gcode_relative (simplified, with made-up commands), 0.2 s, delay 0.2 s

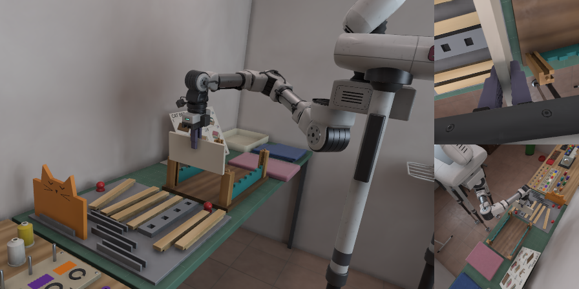R 652 114 1010, 0 -11 -99, 1 -99 11, 12. Base. Camera 96 1020 1318, 45 -85 -27, -87 -49 10

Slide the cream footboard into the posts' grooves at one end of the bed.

G91 G1 X4.6 Y-58.1 Z8.5 A-0.5 B0.0 C-0.4 S0.0
